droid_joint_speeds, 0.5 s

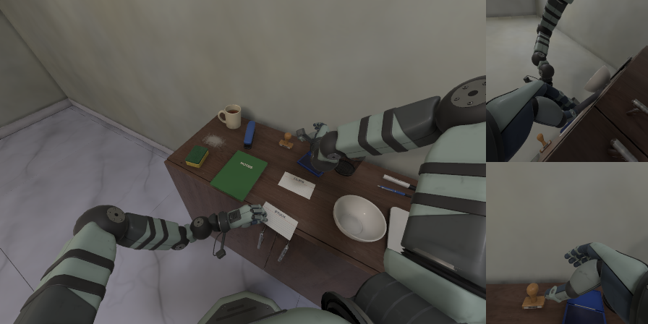R joints 136 37 12 116 35 57 53, 586 -380 949, 81 11 -58, 32 -91 28, 66, tips 13 0 105, 18 78 105, 3 79 105, -11 79 102. L joints 77 7 32 84 -64 -11 -98, 369 -150 804, -2 -85 -53, 0 53 -85, 0, tips 13 -33 103, 17 -43 105, 3 -44 104, -11 -43 101. Torso joints 666. Camera 131 -21 1396, 63 -16 -76, -24 -97 0

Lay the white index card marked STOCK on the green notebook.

[0.01, 0.00, 0.00, 0.00, 0.00, -0.01, 0.00, 0.19, 0.000, 0.000, 0.000, 0.000, 0.000, 0.000, 0.000, 0.000, 0.000, 0.000, 0.000, 0.000, 0.49, 0.16, 0.12, 0.51, 0.07, 0.15, 0.06, 1.00, -0.002, -0.001, 0.000, -0.002, 0.005, -0.001, 0.000, 0.000, 0.000, 0.000, 0.000, 0.000, -0.003]
